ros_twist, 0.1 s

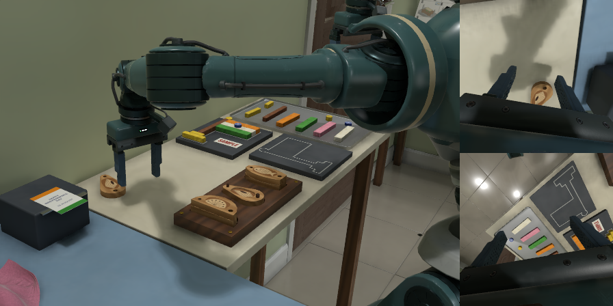R 411 -64 1060, 0 0 -100, 0 100 0, 110. L 418 479 881, 0 0 -100, -12 99 0, 67. Base. Camera -534 848 1384, 78 -48 -41, -51 -86 4

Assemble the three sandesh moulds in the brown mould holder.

right_twist: {linear: {x: 0.000, y: 0.000, z: 0.000}, angular: {x: 0.00, y: 0.00, z: 0.00}}
right_gripper: {position: 0.110}
left_twist: {linear: {x: 0.196, y: 0.125, z: -0.003}, angular: {x: 0.03, y: -0.06, z: -0.42}}
left_gripper: {position: 0.067}
cmd_vel: {linear: {x: 0.000, y: 0.000}, angular: {z: 0.00}}
